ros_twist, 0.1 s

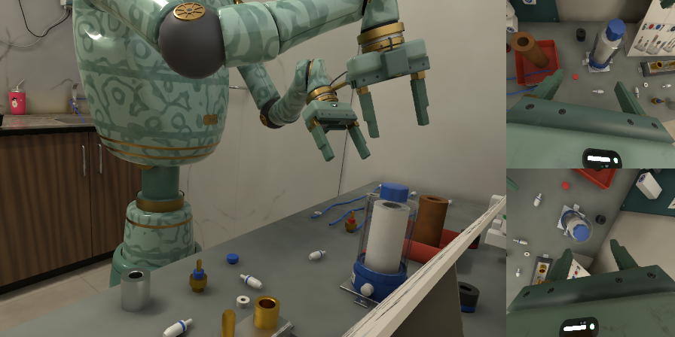R 564 -103 1099, 33 8 -94, 85 41 33, 70. L 470 19 1018, 57 -37 -73, -54 -84 0, 95. Base. Camera 597 -728 1144, -40 89 -23, 90 43 8

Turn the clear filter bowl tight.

finished: true
